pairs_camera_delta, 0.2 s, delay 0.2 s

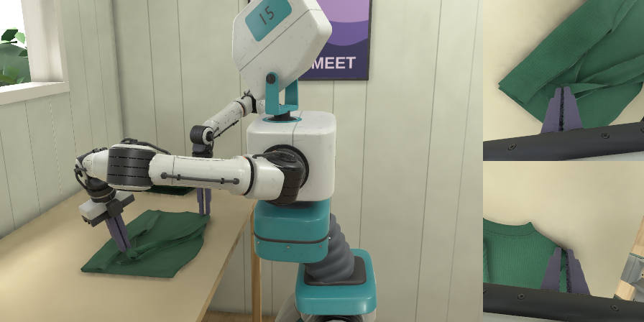R -123 167 1575, 2 97 25, 99 2 -15, 10. L -317 228 1264, 18 85 50, 68 -47 56, 3. Base. Camera 1379, -2 -97 -25

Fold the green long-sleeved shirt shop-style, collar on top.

R: position x=-3 y=-19 z=-16 rotation rx=-0.3 ry=-9.8 rz=-2.5 grip=+16 | L: position x=+0 y=+0 z=+0 rotation rx=+0.0 ry=-0.1 rz=+0.0 grip=-2 | base forward=+0 left=+0 turn_left=+0.0
